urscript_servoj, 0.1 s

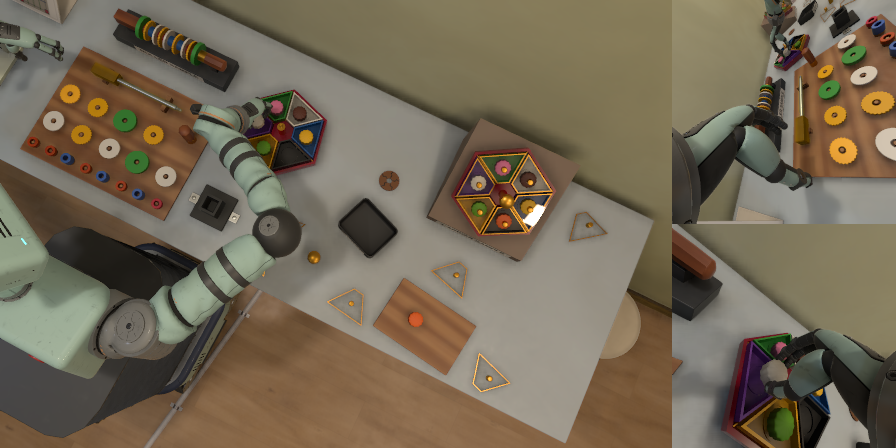R joints 102 54 -91 97 81 -85 118, 627 -150 67, 0 0 -100, 95 -30 0, 29, tips 12 19 105, 20 61 105, 5 60 105. L joints 49 91 -25 104 135 -75 -13, 510 335 148, 0 0 -100, -55 84 0, 68, tips 13 1 104, 20 -79 105, 6 -80 105. Torso joints 151. Base. Camera 304 -505 1279, 15 5 -99, 46 -89 2
servoj([1.7845, 0.9455, -1.5850, 1.7008, 1.4197, -1.4801, 2.0613]) # right
rq_move(163) # right
set_thumb([0.012, 0.019, 0.105]) # right
set_index([0.020, 0.061, 0.105]) # right
set_middle([0.005, 0.060, 0.105]) # right
servoj([0.8467, 1.5944, -0.4421, 1.8094, 2.3538, -1.3075, -0.2200]) # left
rq_move(41) # left
set_thumb([0.013, 0.001, 0.104]) # left
set_index([0.020, -0.079, 0.105]) # left
set_middle([0.006, -0.080, 0.105]) # left
set_torso([0.151])
set_base([0.000, 0.000, 0.0000])

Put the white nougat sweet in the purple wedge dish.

servoj([1.7646, 0.9381, -1.5874, 1.6946, 1.3965, -1.4623, 2.0596]) # right
rq_move(210) # right
set_thumb([0.013, 0.027, 0.103]) # right
set_index([0.020, 0.058, 0.104]) # right
set_middle([0.005, 0.056, 0.104]) # right
rq_move(40) # left
set_thumb([0.013, 0.000, 0.104]) # left
set_base([0.000, 0.000, 0.0001])
